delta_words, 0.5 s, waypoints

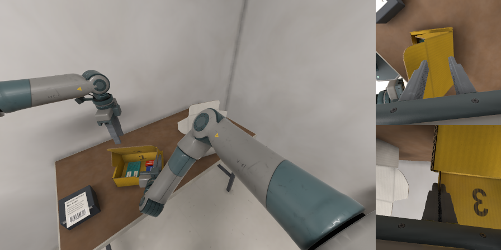R -148 589 485, -9 22 97, -100 -3 -9, 2. L -312 450 488, 2 100 1, -16 -1 99, 44. Base. Camera 704, 0 61 79, 100 0 0

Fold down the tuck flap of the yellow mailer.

R right 1 down 1 away 1 tipaway 0 close 2 L right 4 down 35 near 29 cw 3 tipleft 1 B500500500
